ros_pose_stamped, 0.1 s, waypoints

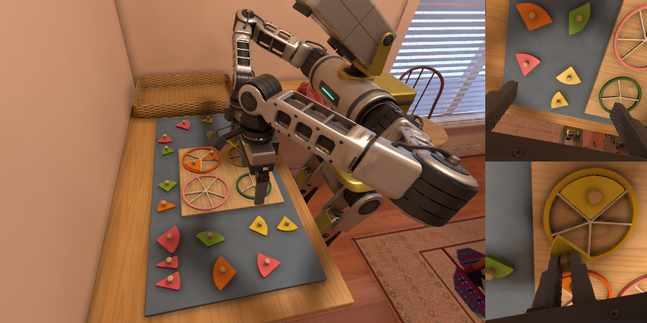R 365 -124 932, 12 4 -99, -30 95 0, 11. L 400 238 1077, 0 0 -100, 0 -100 0, 110. Base. Camera 531 640 1497, -19 -73 -66, -97 22 4
right_pose: {position: {x: 0.3652, y: -0.1243, z: 0.9320}, orientation: {x: -0.151, y: 0.986, z: 0.010, w: 0.062}}
right_gripper: {position: 0.0114}
left_pose: {position: {x: 0.3995, y: 0.2384, z: 1.0765}, orientation: {x: 1.000, y: 0.000, z: 0.000, w: 0.001}}
left_gripper: {position: 0.1100}
base: {forward: 0.0000, left: 0.0000, turn_left: 0.000}

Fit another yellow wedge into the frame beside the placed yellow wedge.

right_pose: {position: {x: 0.3354, y: -0.1285, z: 0.9239}, orientation: {x: -0.147, y: 0.987, z: 0.009, w: 0.060}}
right_gripper: {position: 0.0003}
left_pose: {position: {x: 0.3999, y: 0.2385, z: 1.0764}, orientation: {x: 1.000, y: 0.000, z: 0.000, w: 0.000}}
base: {forward: -0.0002, left: 0.0001, turn_left: 0.000}
